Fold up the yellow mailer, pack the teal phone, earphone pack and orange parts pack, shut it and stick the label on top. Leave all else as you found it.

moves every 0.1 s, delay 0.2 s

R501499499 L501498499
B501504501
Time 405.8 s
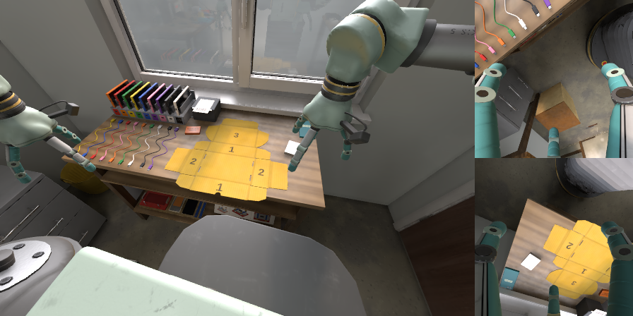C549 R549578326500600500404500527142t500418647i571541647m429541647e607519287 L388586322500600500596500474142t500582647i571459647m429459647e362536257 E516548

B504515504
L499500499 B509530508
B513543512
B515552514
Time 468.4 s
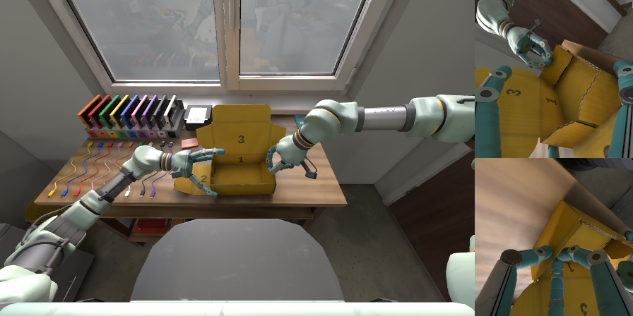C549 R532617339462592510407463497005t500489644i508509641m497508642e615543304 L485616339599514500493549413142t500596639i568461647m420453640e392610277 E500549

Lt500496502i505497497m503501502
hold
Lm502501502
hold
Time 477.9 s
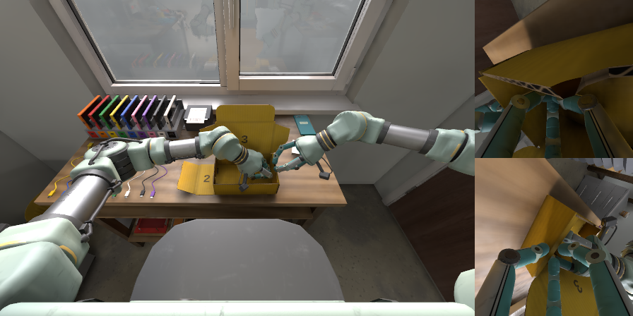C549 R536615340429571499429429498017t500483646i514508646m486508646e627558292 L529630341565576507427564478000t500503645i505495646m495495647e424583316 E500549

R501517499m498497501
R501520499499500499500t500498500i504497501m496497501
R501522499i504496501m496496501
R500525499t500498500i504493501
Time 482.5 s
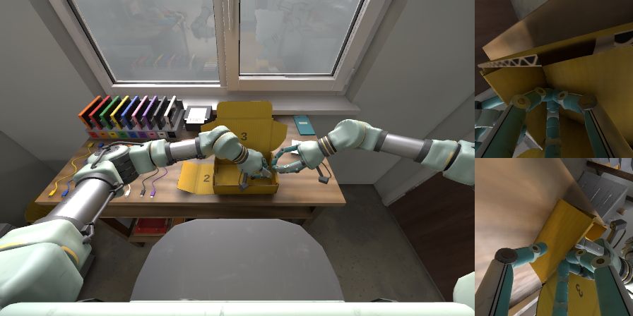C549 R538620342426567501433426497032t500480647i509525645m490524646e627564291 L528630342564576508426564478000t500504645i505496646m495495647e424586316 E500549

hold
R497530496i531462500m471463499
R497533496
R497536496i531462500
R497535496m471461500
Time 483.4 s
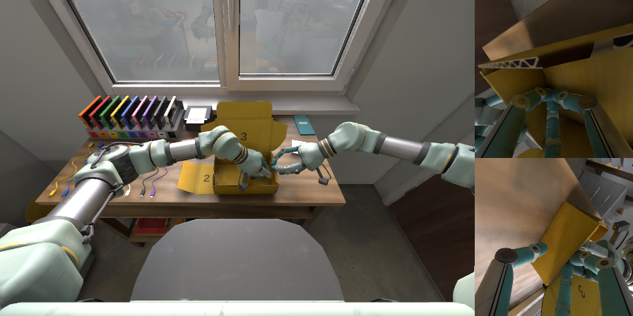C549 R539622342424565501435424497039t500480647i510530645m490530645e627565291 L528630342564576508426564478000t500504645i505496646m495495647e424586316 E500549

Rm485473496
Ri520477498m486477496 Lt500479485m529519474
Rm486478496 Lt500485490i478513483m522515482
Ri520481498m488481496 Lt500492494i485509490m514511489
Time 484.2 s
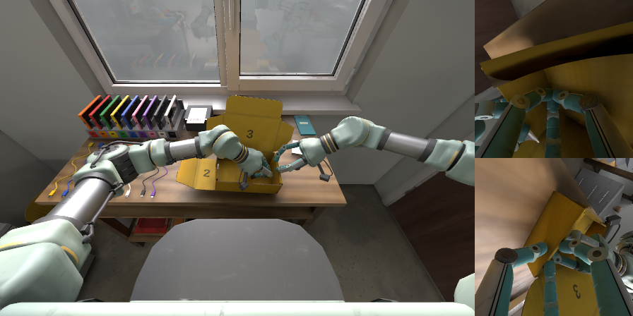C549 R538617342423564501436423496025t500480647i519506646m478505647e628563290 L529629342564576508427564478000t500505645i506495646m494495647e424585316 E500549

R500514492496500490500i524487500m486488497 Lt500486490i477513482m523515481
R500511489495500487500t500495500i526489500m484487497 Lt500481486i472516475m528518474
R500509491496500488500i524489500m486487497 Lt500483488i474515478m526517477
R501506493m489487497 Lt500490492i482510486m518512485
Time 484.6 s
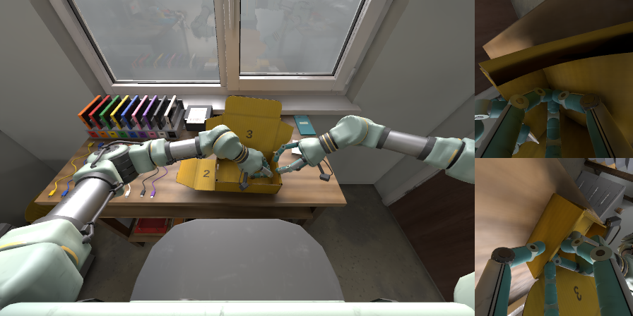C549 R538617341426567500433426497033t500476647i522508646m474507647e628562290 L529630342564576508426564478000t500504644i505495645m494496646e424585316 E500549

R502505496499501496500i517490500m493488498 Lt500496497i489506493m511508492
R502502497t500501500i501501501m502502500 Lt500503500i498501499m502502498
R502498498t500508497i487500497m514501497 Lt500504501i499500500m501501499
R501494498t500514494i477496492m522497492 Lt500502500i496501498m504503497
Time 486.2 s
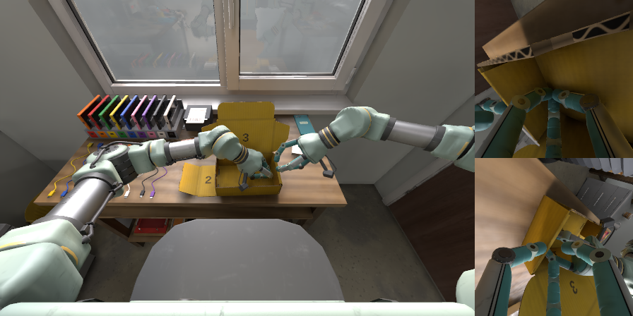C549 R538613339432573499427432500027t500479646i518511646m481510646e627556291 L528630341564576508426564478000t500506645i506494648m492495648e424585315 E500549

R501508503501497503500t500500501i499499500m501500500 L502493496499499501500t500481486i470519473m531519473e505503500
R501513503501497504500t500503499i494497498m505497498 L494487496499499504500t500484489i474516478m527516478e502497502
R501514501t500499501i501501501m499501501 L481482496500501509500t500491494i482511487m519510487e495485504
R500511499t500504498i495497498m504498498 L471475498502503510500t500498498i491506494m511505494
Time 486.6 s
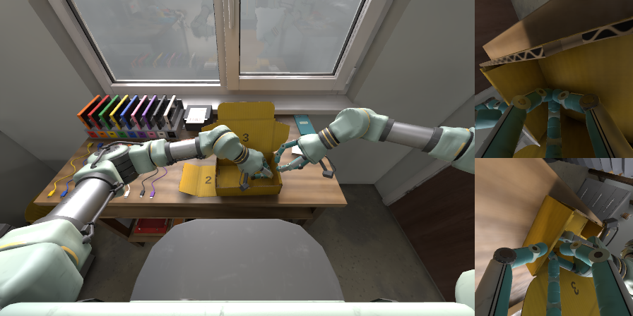C549 R538614339431572497428431498023t500480646i516509646m483510645e627557291 L529629340564577507426563477000t500505644i504496647m494497647e424585314 E500549

Rt500499501i503500501m498501502 L468467498504505508500t500502500i496503498m505502497
Rm497499502 L467461498505507504500i496502498
Ri504498502 L466457499505507500500
Ri505497502m496498502 L463465499505510494500t500501500i497501498m504501498
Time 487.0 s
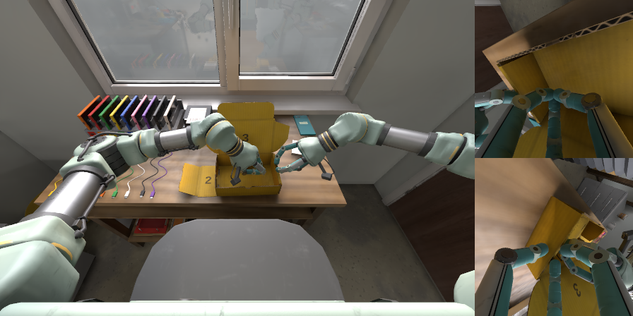C549 R538617340429570497430429497022t500481646i514512645m485511645e627560291 L520621340556583507419556481000t500508645i505496647m493497647e420579316 E500549

Rm496497502 L461479499506513488500t500503501i502499499m499498499
Ri506496502m495497502 L452491498506515484500t500508501i508495500m494495500
Rm495496502 L443495497507515483500t500505501i506496500m495496500
Ri507496502m494496502 L435494495506512486500t500507500i508495500m492495500
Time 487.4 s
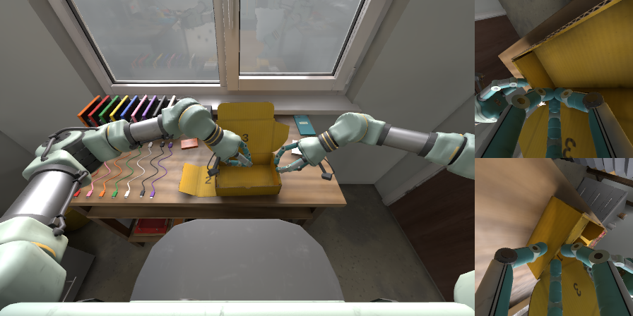C549 R539617340429570497430429497023t500480647i515512646m485512646e627560291 L507610339563578506422563495002t500510645i506495647m492496647e407573313 E500549

Ri507495502m493496501 L432494493504508490500t500503500i505498500m496497500
Rm493495501 L432495492502504494500t500505500i505498500m495497500
Ri508495502m492495501 L433498492t500504501i504498500
Ri507496502 L434502493499499499500t500505501i504498500m496498500
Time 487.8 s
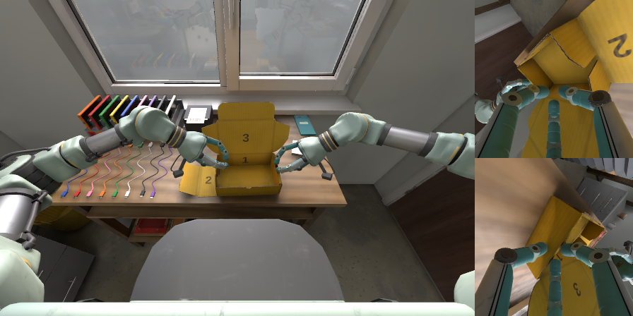C549 R539617340429570498430429497023t500480647i515511646m484511647e627560291 L486608338574567501433574509018t500517646i514491647m485492647e388577298 E500549

Ri505496501 L435506493498496501500m497498500
Ri504496501m497496501 L438516494497493503500t500504500i504498500m496498500
L443525496497491505500t500502500i502499500m498499500
Rm498496500 L457530498497491506500t500503500i503499500m497499500
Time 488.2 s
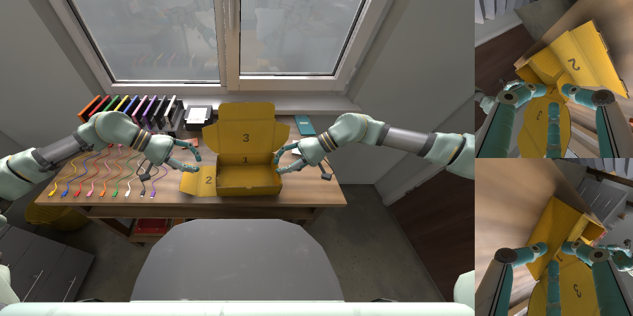C549 R539617340429570497430429497026t500480647i518510647m481510647e627560291 L464609335575566502434575507027t500522647i518489647m481489647e374575283 E500549

L473528501498493505500
L488518501499496503500t500501500m499499500
Rm499496500 L496509501
hold
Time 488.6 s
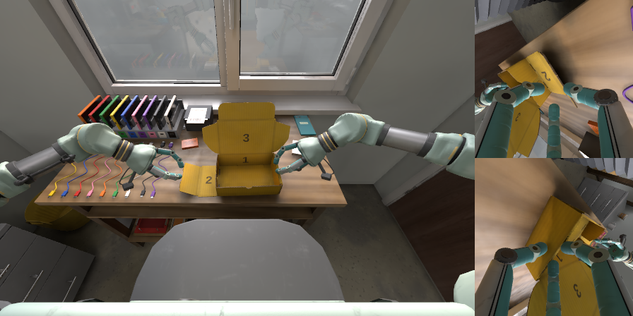C549 R539617340429570497430429497025t500480647i518510647m481510647e627560291 L449619335571570507430571498033t500525647i521488647m479488647e368573273 E500549

Ri504496500
Ri503496500m500496500
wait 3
Rm500497499
Ri502496500 L501499500
hold
hold
L501498499
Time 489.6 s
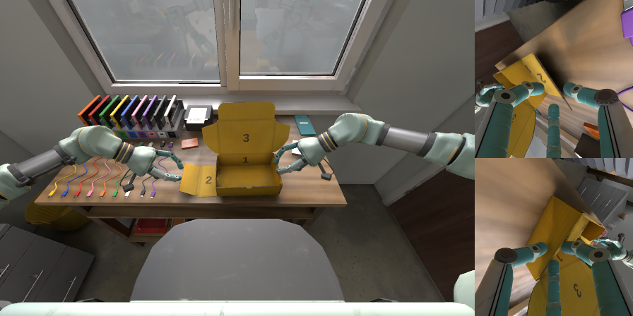C549 R539617340429570497430429497025t500480647i518510647m482510647e627560291 L449621335570571508429571497034t500525647i521488647m479488647e368574272 E500549

Ri502496500m501497499
L503501499t500498499i498501499m502501499
L509508498501499498500t500491497i489506495m511506495
Ri501496500 L516515498501499497500t500495500i496503500m505503500
L519516498500499497500i498502501e507511507
Rm502496500 L517512499t500499501i500500502m500500502
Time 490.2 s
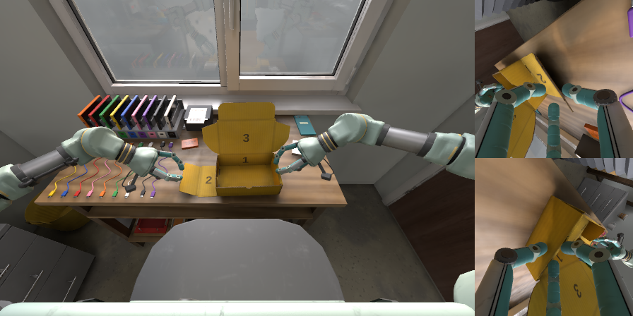C549 R539617340429570497430429497025t500480647i518510647m482510646e627560291 L450622335571570508430572497023t500520645i517490645m484490645e369575272 E500549

L511506500t500496501i497501501m503502501
L505502500i496502500
Lt500496500i496502500m504503500
Ri500496500 Lt500495500i496503500m505503500
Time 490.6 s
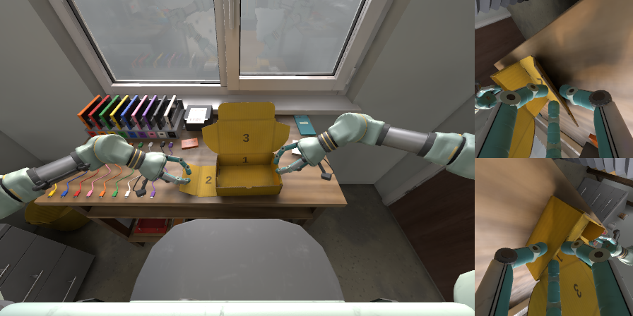C549 R539617340429570497430429497025t500480647i518510647m482510647e627560291 L456626335573568509432573497018t500517647i515491647m485491647e370578274 E500549

Lt500495500i496502500m505503500
Lt500495500i496503500m505503500
Li495503500m505503500
Ri500496500m502497499 Lt500500499i495503500m506503500
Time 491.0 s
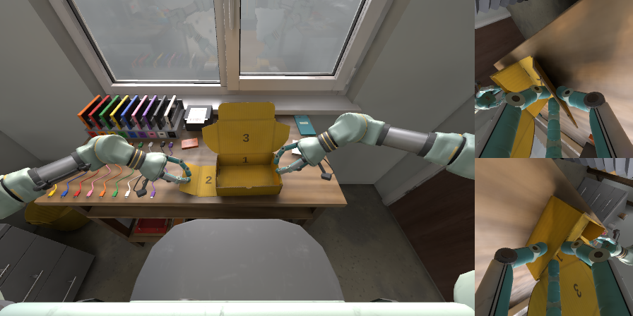C549 R539617340429570497430429497025t500480647i518510647m482510647e627560291 L456626335572568509432573497008t500512647i511494647m490494647e371578274 E500549

Lt500500499i495503499m505503499
Lt500494498i495503497m506504496
Ri499496500 Lt500484492i484509488m517510487
Lt500476487i475514479m526515478
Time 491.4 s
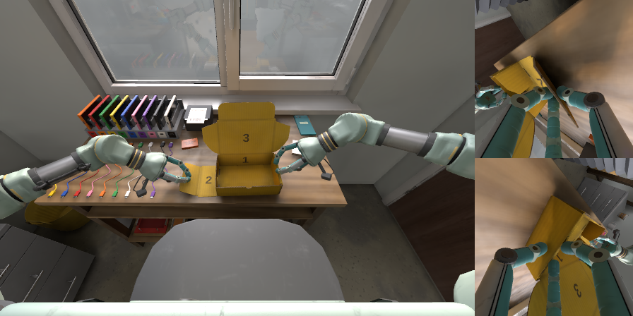C549 R539617340429570497430429497025t500480647i518510647m482510647e627560291 L456626335572568509432573497003t500513647i507496648m494496648e371578274 E500549

Lt500474484i472517475m529517474
Ri499496499m502496498
L500498499500500501500i473517476
L502494499500500504500
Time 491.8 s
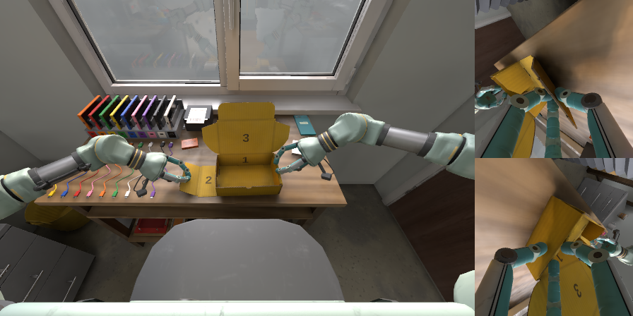C549 R539617340429570497430429497025t500480647i518510647m482510647e627560291 L456626335573568509432573497000t500509646i506495646m495495647e370578274 E500549

Ri500495499 L506486499500500510500
L512477499500500517500
L520468500499500524500
L528463501499500528500
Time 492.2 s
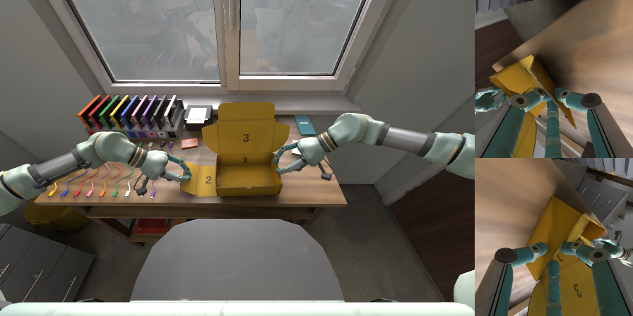C549 R539617340429570497430429497025t500480647i517510647m482510646e627560291 L457624335568573508427569497000t500509646i505495646m495495647e371577276 E500549

Rm503496499 L535462501499500531500
L540466501499500531500t500477485
Rm503497499 L542472501499500531500
L542478501499500529500
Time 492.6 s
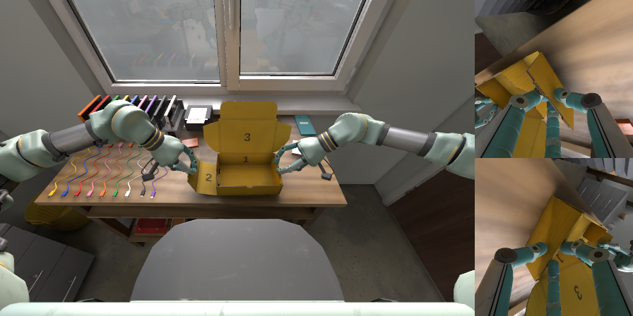C549 R539617340429570497430429497024t500480647i518509646m482510646e627560291 L465613335541591507409542496000t500508646i505495646m496495646e379567291 E500549

Ri499496500 L538484501500500525500
L529489500500500518500t500479487i475517478m526518477
L513494499500500507500t500489493i485511488m515511487
Rm502496499 L497494499500500496500t500501498i500502497m500502496
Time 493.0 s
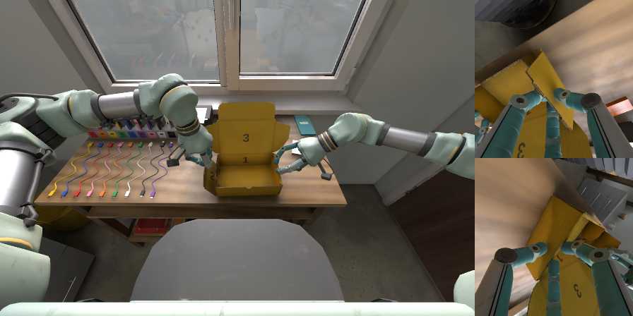C549 R538617340429570497430429497024t500480647i518510647m483510646e627560291 L477606336510599506401510495000t500508646i505495646m496495647e401552312 E500549

L481490498500500484500t500511501i511496501m489496500
L467485498500501474500t500505502i505499501m494499501
L451485497501501466500
Ri499495499 L440494497501500461500t500500501i497502501m503502501e414539419
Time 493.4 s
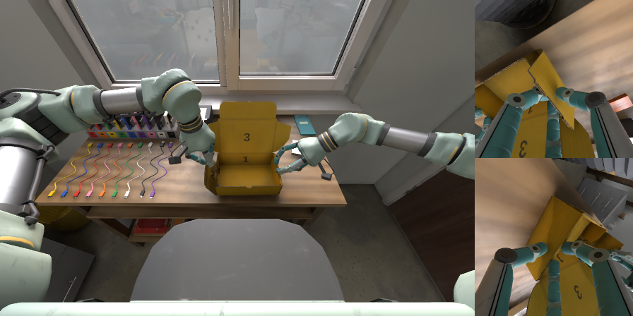C549 R538617340429570497430429497024t500480647i518510647m483510646e627560291 L476604336515599506401515495008t500514646i510494645m491494645e403550313 E500549

L437512496502500458500t500501500i496503500m505503500
L444529497502500458500t500501499i495503499m505503499
L456543498502500461500i495503499m505503499
L472548500502499467500i495502500m504503500
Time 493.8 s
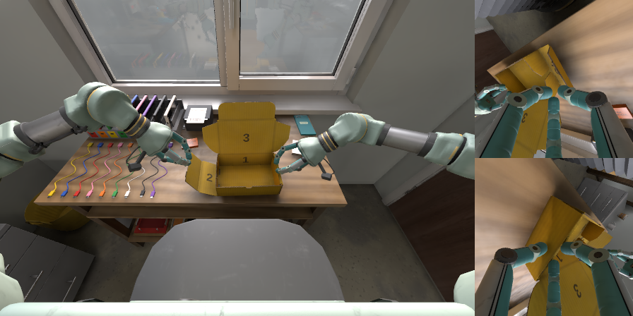C549 R539617340429570497430429497024t500480647i517510647m482510647e627560291 L459603335557582507418558497008t500516647i509495647m491495647e376562288 E500549

L489546500502499475500t500495498i495503497m506503497
L501535500501499483500t500499500i498501499m502501499
L505520499501499491500t500496500i497501499m503501499
Lt500497501i497500500
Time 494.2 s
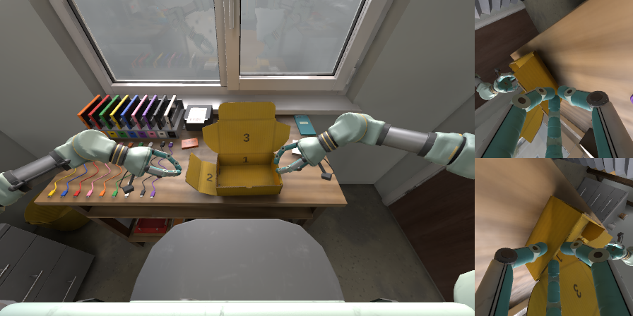C549 R539617340429570497430429497024t500480647i517510647m482510646e627560291 L450618335583555509445584498002t500514646i506498647m494498647e367576269 E500549

hold
Lt500496500
Lt500495500
L508500500t500495500
L525503501500501500500t500494500
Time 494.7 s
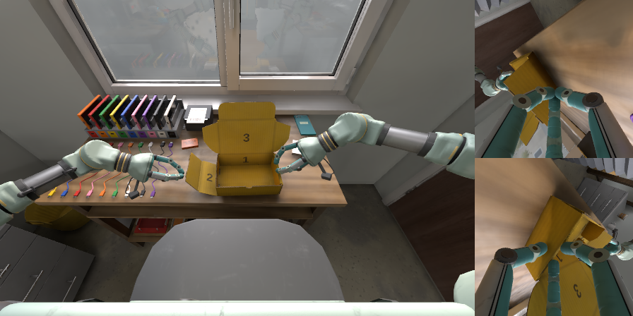C549 R539617340429570497430429497024t500480647i517510647m483510646e627560291 L451622335586550510450586498001t500511647i507497648m493497648e368580267 E500549

L538503501t500497498i495502497m505502497
L539497501500500501500t500500498i498501498m502501498
L531489500500499503500t500503498i502499498m498499498
L524484500501498505500t500510500i509495499m491495499
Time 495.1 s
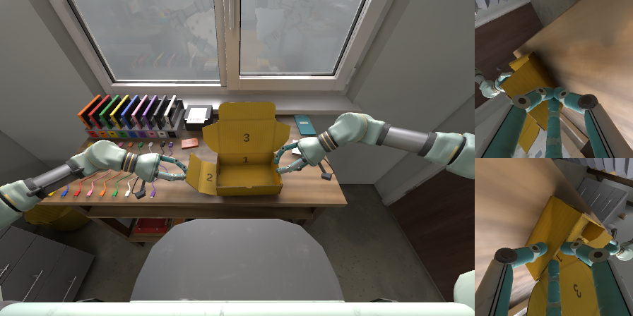C549 R539617340429570497430429497024t500480647i517510647m483510646e627560291 L457623335586550509450586498000t500508648i507496648m493496648e370582271 E500549

L521483500501498508500t500504500i505497499m495497499
Rm503497500 L522484500501498510500t500511500i513492500m489494500
Ri499496499 L524485500501498511500t500504500i508495501m495497500
L525488499501498513500t500510500i515491501m489493500
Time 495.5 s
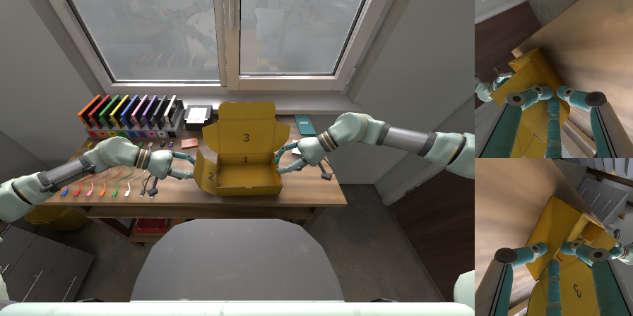C549 R539617340429570497430429497024t500480647i517510647m483510646e627560291 L467619336583554511445584498011t500515647i511494646m489494646e372581276 E500549

L528490499501499513500t500505500i511493501m495497500
L534492500501499513500t500507500i514492501m494496500
L536495501500499511500i511493502
L529498500500499509500
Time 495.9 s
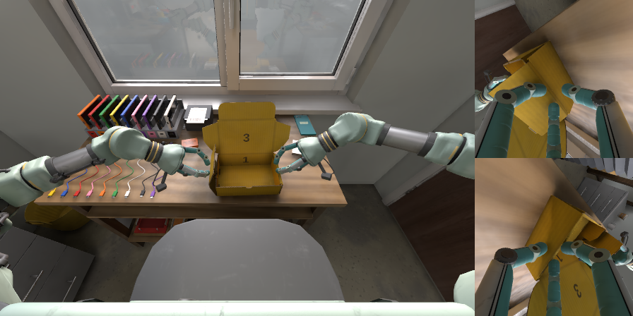C549 R539617340429570497430429497024t500480647i518510647m483510647e627560291 L475615336574566513434575497031t500523647i521488645m480488646e376577284 E500549

Ri499497500m501497499 L518501500
Rm499499499 L509502499i504494503
L505503499500500501500i504494503
Ri500499500 Li503496503
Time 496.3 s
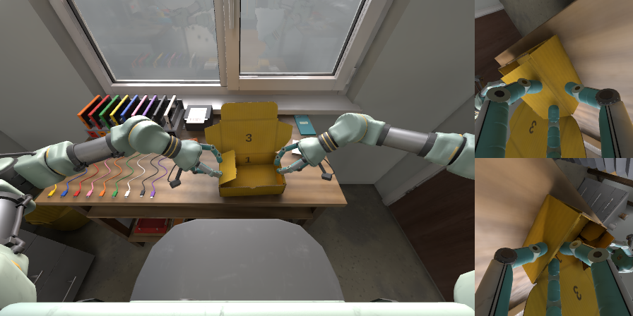C549 R539618340429571497429429497021t500480646i517508646m485509647e627560291 L484614336566574514426567497039t500527647i527487644m477486646e383575294 E500549

Rm499499500 Li502499503
Rt500499501i501499500m498499500 Li501501502
Rm498500500 Li500502502
Ri501500500 Li499504501
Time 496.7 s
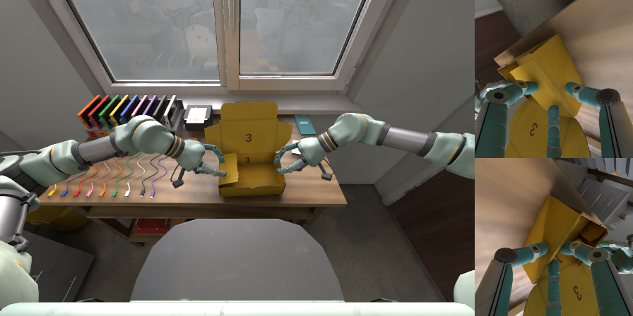C549 R539618340429571497429429497022t500481646i516509646m484509646e627560291 L485614336566574514426567497042t500527647i527481647m477486646e385575295 E500549

Li498505500
Li498505499
Rt500498501 Li497506499
Li497506499
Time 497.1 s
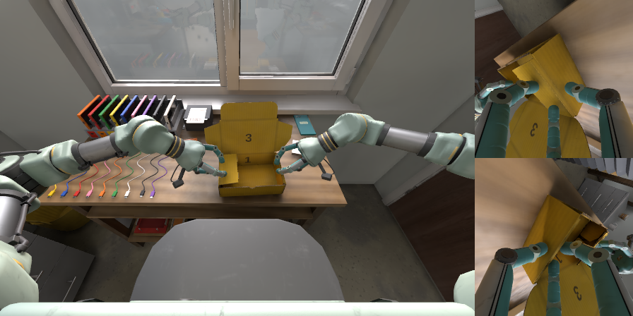C549 R539618340429571497429429497023t500481646i517509646m483510646e627560291 L485614336566574514426567497042t500527647i527482649m477486646e385575295 E500549

Ri501500501 Li496507498
Rm499499501 Li496507498
Li495508498
Li496508498
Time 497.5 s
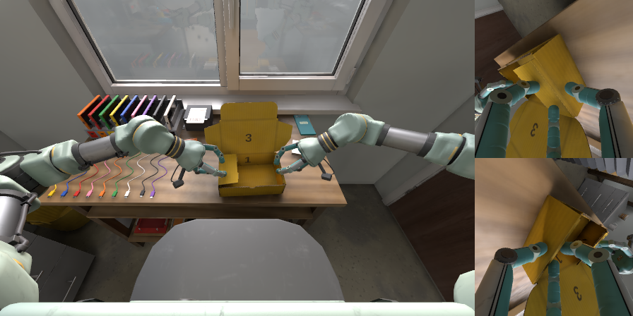C549 R539618340429571497429429497024t500480647i517510646m483510646e627560291 L485614336566574513426567497041t500527647i526483648m477486646e385575295 E500549

Ri499500499 Li495508498
Li495508498
hold
hold
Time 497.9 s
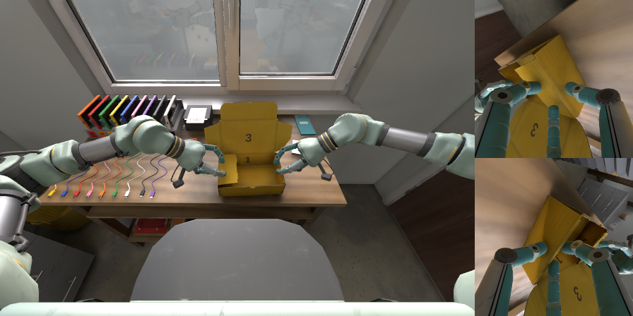C549 R539618340429571497429429497025t500480647i518510647m482510647e627560291 L485614336566574513426567497039t500527647i524485647m477486646e385575295 E500549

R499498499i501500500m500500499
R503492500500499500500t500496500i503502500m497501499
R507485500500498500500t500499500i500499500m500500499 Li498506499
R507477501i499500500m501500500
R504472500t500505500i496498500m504499500 Li499506499
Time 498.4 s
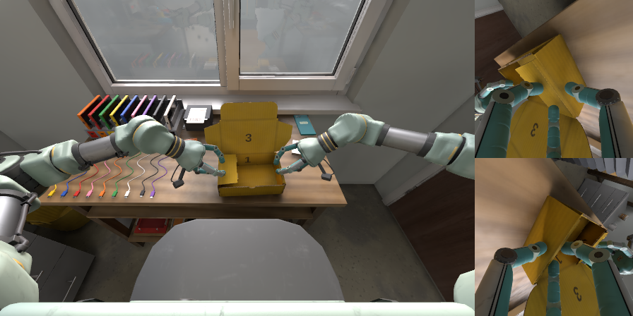C549 R539618340429571497429429497026t500478647i518510647m481510647e627560291 L485614336566574513426567497037t500527647i522487646m477486646e385575295 E500549

R499467500t500506500i496498500m504498500
R495467499t500506500i496497500m504498500
R487475499499501499500t500506500i496497500m504498500
R478486498498503498500t500506500i496497500m504498500
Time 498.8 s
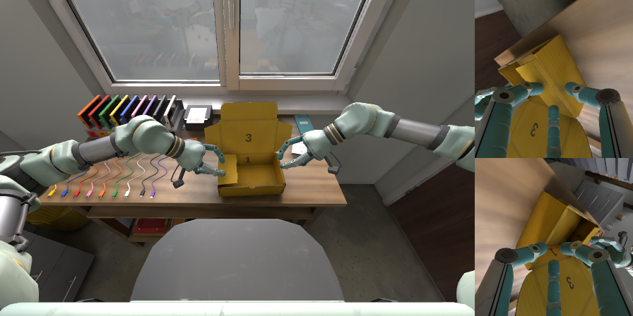C549 R541609340429571496429429496022t500481647i516509647m483510646e628556290 L485614336566574513426567497037t500527647i522487646m477486646e385575295 E500549

R464495498496506497500t500505500i495498500m504498500 Li500505499
R453498498495509496500t500506500i495498500m504498500e475489528 Le500500500
R443499498494510495500t500506500i495498500m504498500
R438500498495511495500t500506500i495497500m504497500 Li500504499
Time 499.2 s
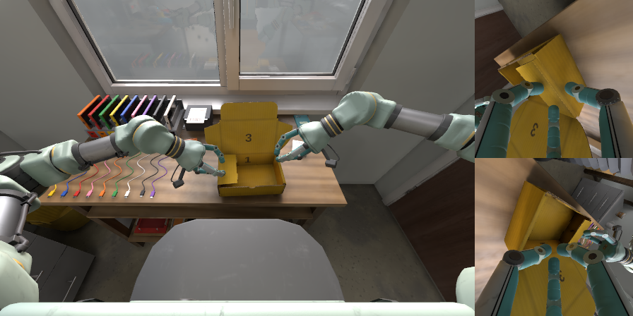C549 R534603340431572497428431499010t500488647i511506647m488507647e626553293 L485614336566574514426567497037t500527647i522487646m477486646e385575295 E500549

R439501497496509496500i495497500m504497500
R443503497497507497500t500503499m504497500 Li500504500
R452510497m505497500
R460519497t500506497i494496496m505497497
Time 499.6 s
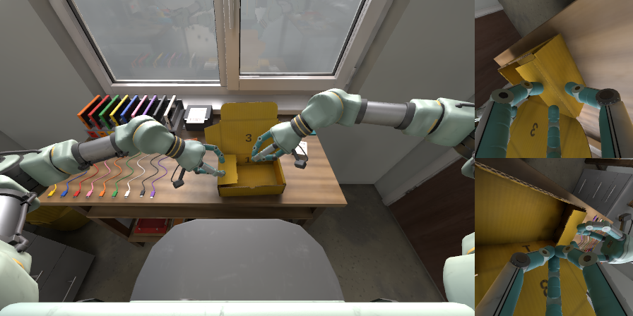C549 R515604339435576500425435512001t500493648i507505648m491505647e613548305 L485614336566574514426567497037t500527647i523487646m477486646e385574295 E500549

R472528497i493495496 Li500504500
R482532498500501501500i494496496 L499502499500500499500t500496500i497503500m503502500
R491532499i494496496m505497497 L501502498500499496500t500494498i493504498m506504498
R495532498 L502502497500498492500t500487495i484509493m515509493
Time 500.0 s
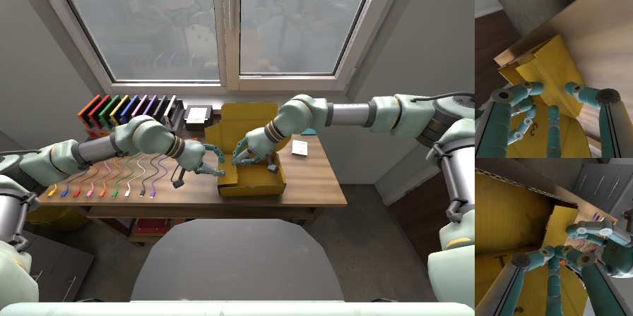C549 R500609338436577501424437516000t500494648i506504648m493504647e602550313 L485614336566574514426567497038t500527647i523487646m477486646e385574295 E500549

R494529498 L501501497501499486500t500481491i476512487m523514487
R492525498 L498501497501499481500t500482492i479511488m521512488
R489520498t500509495i489492493m510494494e486512506 L496501498501500481500t500492497i491505496m509505496
R487516498t500518489i479486484m521488485 L496501499501500483500t500495498i497503498m503502499
